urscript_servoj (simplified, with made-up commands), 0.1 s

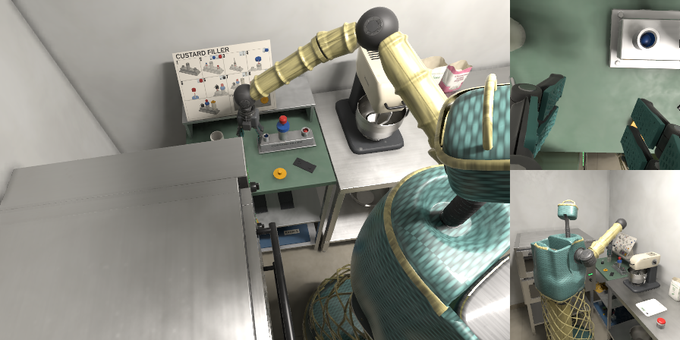R joints 119 6 42 86 130 55 97, 797 58 166, 0 0 -100, -69 -73 0, 68. Torso joints 778. Base. Camera 18 475 1213, 49 -26 -83, -57 -82 -8
servoj([2.0827, 0.1054, 0.7332, 1.5055, 2.2750, 0.9541, 1.6928])
rq_move(100)
set_torso([0.778])
set_base([0.000, 0.000, 0.0000])

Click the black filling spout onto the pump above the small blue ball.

servoj([2.0346, 0.0680, 0.7742, 1.4586, 2.2389, 0.9686, 1.5696])
set_base([0.000, 0.000, -0.0002])
